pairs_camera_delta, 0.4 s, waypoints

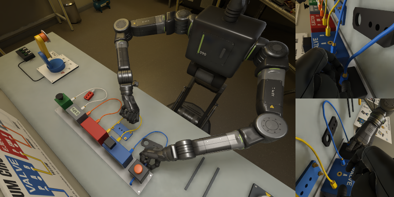R -110 115 764, -44 85 28, 77 52 -37, 16, tips 17 26 106, 17 69 108, 6 44 74, -10 40 66, -22 39 59. L -14 314 697, -47 85 24, 76 53 -38, 1, tips 19 -37 106, 18 -61 109, 7 -45 62, -10 -43 56, -22 -42 50. Base. Camera 796, -1 -57 -82

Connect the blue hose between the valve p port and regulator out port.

R: position x=+5 y=-10 z=+1 rotation rx=+0.3 ry=+2.0 rz=+1.5 grip=+1 thumb thumb_x=+0 thumb_y=+0 thumb_z=+0 index index_x=+1 index_y=-1 index_z=+0 middle middle_x=+0 middle_y=+0 middle_z=-1 ring ring_x=+0 ring_y=+0 ring_z=+0 little little_x=+0 little_y=+0 little_z=-1 | L: position x=+2 y=+0 z=+2 rotation rx=+0.4 ry=+0.6 rz=-0.4 grip=-1 thumb thumb_x=+0 thumb_y=+1 thumb_z=+0 index index_x=+0 index_y=-1 index_z=+0 middle middle_x=+0 middle_y=+0 middle_z=+0 ring ring_x=-1 ring_y=-1 ring_z=+0 little little_x=+0 little_y=+0 little_z=+0 | base forward=+1 left=-1 turn_left=+0.0
